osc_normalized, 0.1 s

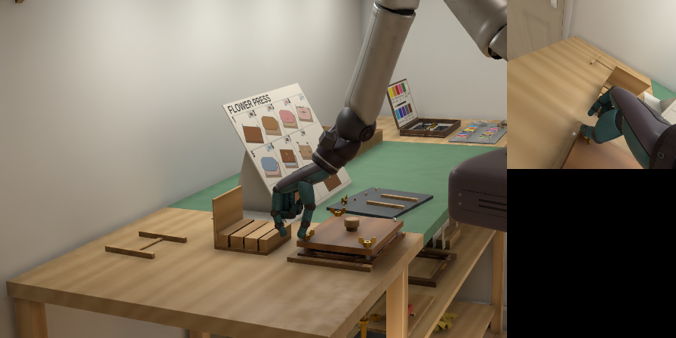R 540 79 58, -13 23 -96, 89 45 -1, 12, tips 18 26 125, 15 62 125, 6 44 75, -10 40 66, -22 39 60. Base. Camera -477 1111 505, 72 -66 -22, -68 -73 -4

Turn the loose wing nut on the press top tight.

[-0.062, -0.010, 0.035, -0.072, -0.066, 0.280, 0.95, -0.004, 0.007, -0.002, 0.000, 0.000, 0.000, 0.000, 0.000, 0.000, 0.000, 0.000, 0.000, 0.000, 0.000, 0.000, 0.000, 0.000, 0.000]
